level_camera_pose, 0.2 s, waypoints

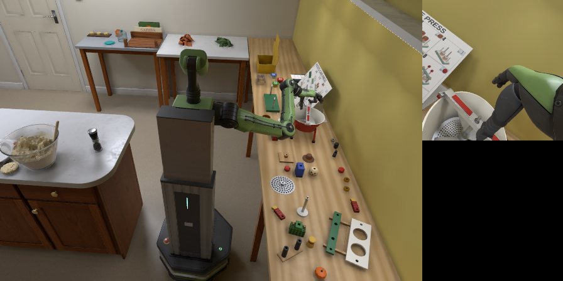R 624 889 1459, 41 91 1, 91 -41 4, 96, tips 15 -12 123, 24 106 124, 6 106 126, -10 40 66. Base. Camera 1116, 1 63 78, 100 -2 0
R656722615541591501591459504096t500500500i500500500m500500500r500500500 B500500500

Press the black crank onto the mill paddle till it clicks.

R655722616541591501591459507096t500503501i500500501m500499500r500500501
